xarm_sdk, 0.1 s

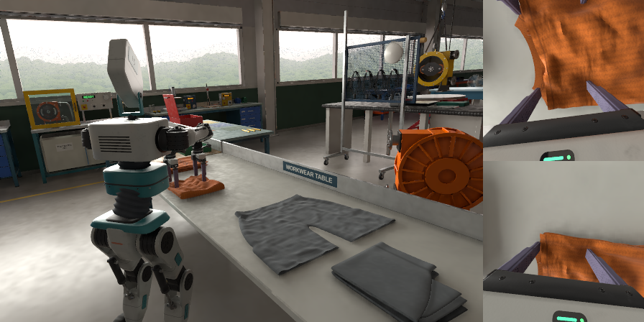R 602 -31 825, 4 4 -100, -63 -77 -5, 117. L 460 84 824, 3 4 -100, -63 -78 -5, 117. Base. Camera -1092 -956 1417, 91 34 -25, 33 -94 -5
right.set_servo_cartesian([601.6, -31.3, 825.1, -177.0, -0.2, -39.3])
right.set_gripper_position(780)
left.set_servo_cartesian([460.0, 83.6, 823.9, -177.2, -0.1, -39.0])
left.set_gripper_position(780)
base.move(0.0, 0.0, 0.0)

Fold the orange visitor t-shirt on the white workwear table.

right.set_servo_cartesian([604.4, -28.2, 822.1, -177.0, -0.2, -39.3])
right.set_gripper_position(813)
left.set_servo_cartesian([462.9, 87.9, 819.9, -176.7, -0.3, -39.0])
left.set_gripper_position(813)
